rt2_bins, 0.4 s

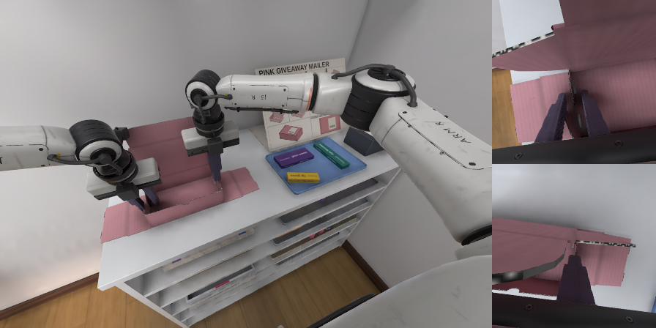R 535 -93 56, 7 0 -100, 1 -100 0, 0. L 538 107 20, 26 0 -96, 1 -100 0, 28. Base. Head -22 42. Camera 146 -31 447, 69 -28 -67, -37 -93 0

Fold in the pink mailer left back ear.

0 128 128 128 128 128 128 254 125 127 125 128 129 129 254 128 128 128 128 128
